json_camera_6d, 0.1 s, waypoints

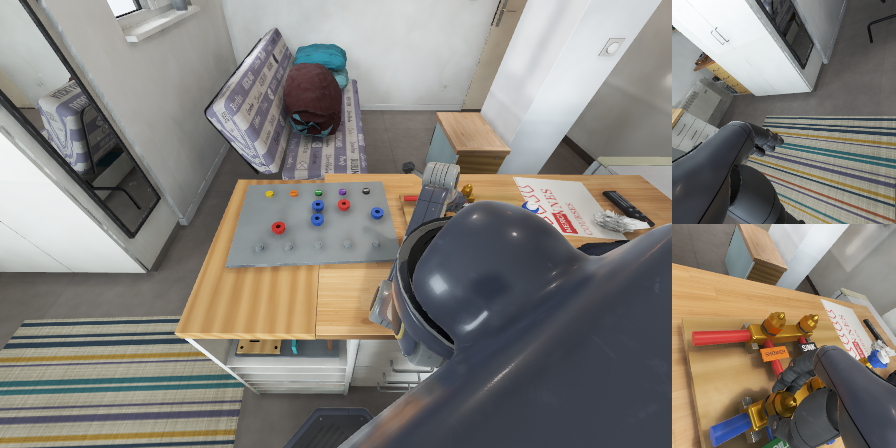R 309 -30 788, 0 67 74, 74 -50 45, 21, tips 13 29 124, 24 63 125, 6 67 125, -10 42 56, -22 42 51. L -509 350 336, 0 67 74, 71 53 -47, 96, tips 15 12 123, 21 -106 124, 4 -106 125, -13 -107 122, -28 -104 102. Base. Head -45 48. Camera 1549, 0 -67 -74
{"right": {"position": [0.309, -0.030, 0.788], "rotation": [-0.673, -0.552, 0.492, 0.740, -0.500, 0.450], "gripper": 0.021, "thumb": [0.013, 0.029, 0.124], "index": [0.024, 0.063, 0.125], "middle": [0.006, 0.067, 0.125], "ring": [-0.010, 0.042, 0.056], "little": [-0.022, 0.042, 0.051]}, "left": {"position": [-0.509, 0.350, 0.336], "rotation": [0.708, -0.525, 0.472, 0.706, 0.526, -0.475], "gripper": 0.096, "thumb": [0.015, 0.012, 0.123], "index": [0.021, -0.106, 0.124], "middle": [0.004, -0.106, 0.125], "ring": [-0.013, -0.107, 0.122], "little": [-0.028, -0.104, 0.102]}, "base": [0.000, 0.000, 0.000], "head": [-0.784, 0.837]}

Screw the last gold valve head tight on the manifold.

{"right": {"position": [0.310, -0.031, 0.786], "rotation": [-0.543, -0.625, 0.561, 0.840, -0.401, 0.367], "gripper": 0.006, "thumb": [0.020, 0.060, 0.111], "index": [0.022, 0.049, 0.120], "middle": [0.005, 0.050, 0.118], "ring": [-0.010, 0.042, 0.056], "little": [-0.021, 0.042, 0.051]}, "left": {"position": [-0.509, 0.351, 0.335], "rotation": [0.708, -0.525, 0.472, 0.706, 0.526, -0.474], "gripper": 0.096, "thumb": [0.015, 0.012, 0.123], "index": [0.021, -0.106, 0.124], "middle": [0.004, -0.106, 0.125], "ring": [-0.013, -0.107, 0.122], "little": [-0.028, -0.104, 0.102]}, "base": [0.000, 0.000, -0.001], "head": [-0.771, 0.833]}
